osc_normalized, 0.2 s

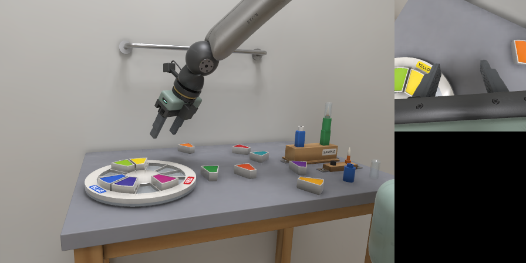R 640 318 871, 47 30 -83, 54 -84 0, 61. Camera -70 452 1009, 94 -30 -19, -30 -95 2

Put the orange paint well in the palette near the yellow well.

[0.273, -0.213, -0.043, 0.013, -0.018, 0.017, -0.10]
